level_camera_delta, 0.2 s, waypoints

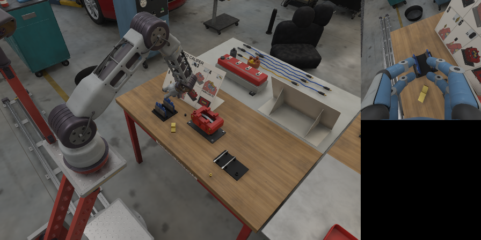R -65 934 1066, -38 75 54, 89 14 43, 24, tips 18 -20 146, 18 20 147, -18 20 147, -18 -20 147. Base. Camera 1149, 0 74 67, 100 1 0

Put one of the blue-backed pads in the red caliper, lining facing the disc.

R454538522505481492501t500500500i500500500m500500500r500500500
